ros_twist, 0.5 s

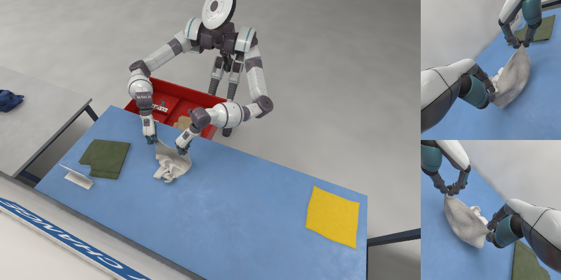R 918 -122 987, 0 0 -100, 93 36 0, 0, tips 22 51 152, 31 69 154, 7 69 153. L 911 78 976, 0 -1 -100, -88 47 0, 0, tips 23 -51 151, 29 -70 154, 6 -68 152. Base. Camera 1419 447 2011, -50 -21 -84, -36 93 -2

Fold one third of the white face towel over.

right_twist: {linear: {x: -0.036, y: -0.003, z: 0.121}, angular: {x: -0.01, y: 0.02, z: -0.24}}
right_gripper: {position: 0.000}
right_thumb: {thumb_x: 0.000, thumb_y: 0.000, thumb_z: 0.000}
right_index: {index_x: 0.000, index_y: 0.000, index_z: 0.000}
right_middle: {middle_x: 0.000, middle_y: 0.000, middle_z: 0.000}
left_twist: {linear: {x: -0.023, y: 0.007, z: 0.127}, angular: {x: 0.00, y: -0.01, z: 0.30}}
left_gripper: {position: 0.000}
left_thumb: {thumb_x: 0.000, thumb_y: 0.000, thumb_z: 0.000}
left_index: {index_x: 0.000, index_y: 0.000, index_z: 0.000}
left_middle: {middle_x: 0.000, middle_y: 0.000, middle_z: 0.000}
cmd_vel: {linear: {x: 0.000, y: 0.000}, angular: {z: 0.000}}
